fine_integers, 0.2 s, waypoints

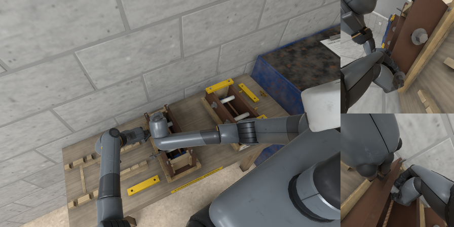R 594 29 93, 1 -23 -97, 99 -14 5, 16, tips 17 28 124, 25 60 125, 6 60 124, -14 42 56. L 599 139 95, 42 -28 -86, 26 95 -18, 16, tips 17 -27 123, 25 -60 124, 6 -59 124, -14 -43 56. Base. Camera 99 185 931, 52 -23 -82, -53 -84 -10
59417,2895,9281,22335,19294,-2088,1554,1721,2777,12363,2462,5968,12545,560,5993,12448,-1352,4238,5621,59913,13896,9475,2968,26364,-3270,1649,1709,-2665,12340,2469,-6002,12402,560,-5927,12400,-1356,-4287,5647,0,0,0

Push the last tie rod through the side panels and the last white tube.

59395,2881,9305,22335,19290,-2089,71,2070,5875,11166,2264,3985,11737,560,4658,11824,-1339,4242,5613,59838,13327,9559,2935,26332,-3325,153,2241,-5853,11136,2367,-4676,11896,560,-4503,11617,-1348,-4296,5649,3,1,3
